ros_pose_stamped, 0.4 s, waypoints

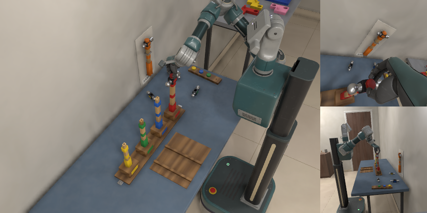R 451 46 314, 4 -1 -100, 81 -58 4, 19, tips 14 29 124, 23 62 125, 6 63 125, -10 43 56, -22 42 51. Base. Camera -137 971 1304, 39 -54 -74, -83 -55 -4
pose: {position: {x: 0.4510, y: 0.0463, z: 0.3142}, orientation: {x: 0.890, y: 0.456, z: 0.016, w: 0.014}}
gripper: {position: 0.0192}
thumb: {thumb_x: 0.0142, thumb_y: 0.0287, thumb_z: 0.1242}
index: {index_x: 0.0232, index_y: 0.0625, index_z: 0.1253}
middle: {middle_x: 0.0065, middle_y: 0.0633, middle_z: 0.1255}
ring: {ring_x: -0.0103, ring_y: 0.0430, ring_z: 0.0559}
little: {little_x: -0.0221, little_y: 0.0418, little_z: 0.0510}
base: {forward: 0.0000, left: 0.0000, turn_left: 0.000}

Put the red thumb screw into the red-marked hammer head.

pose: {position: {x: 0.4486, y: 0.0473, z: 0.3137}, orientation: {x: 0.999, y: 0.033, z: 0.005, w: 0.017}}
gripper: {position: 0.0044}
thumb: {thumb_x: 0.0163, thumb_y: 0.0419, thumb_z: 0.1209}
index: {index_x: 0.0222, index_y: 0.0564, index_z: 0.1235}
middle: {middle_x: 0.0062, middle_y: 0.0569, middle_z: 0.1233}
ring: {ring_x: -0.0104, ring_y: 0.0432, ring_z: 0.0555}
little: {little_x: -0.0216, little_y: 0.0418, little_z: 0.0514}
base: {forward: -0.0001, left: 0.0001, turn_left: 0.000}
